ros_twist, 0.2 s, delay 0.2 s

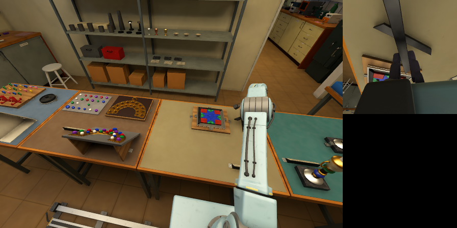R 728 -174 63, -1 3 -100, -83 -56 -1, 16. Base. Camera 21 199 703, 70 12 -71, 17 -99 0

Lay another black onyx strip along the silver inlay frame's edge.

twist: {linear: {x: -0.004, y: 0.039, z: -0.001}, angular: {x: 0.04, y: 0.04, z: -0.70}}
gripper: {position: 0.000}
cmd_vel: {linear: {x: 0.000, y: 0.000}, angular: {z: 0.00}}
